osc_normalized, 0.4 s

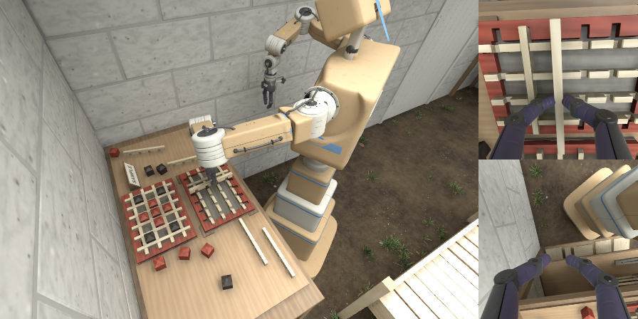R 360 -137 980, 0 0 -100, -76 65 0, 20, tips 0 -19 146, 0 18 147. L 346 377 879, 1 -1 -100, -88 47 -1, 6, tips 0 12 145, 0 -10 146. Base. Camera -111 870 1718, 37 -58 -73, -84 -55 1

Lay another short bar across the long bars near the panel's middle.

[-0.002, 0.001, 0.001, 0.000, 0.000, 0.000, 0.67, 0.000, 0.000, 0.000, 0.000, 0.000, 0.000, 0.005, -0.019, -0.023, 0.000, 0.000, 0.000, 1.00, 0.000, 0.000, 0.000, 0.000, 0.000, 0.000, 0.000, 0.000, 0.000]
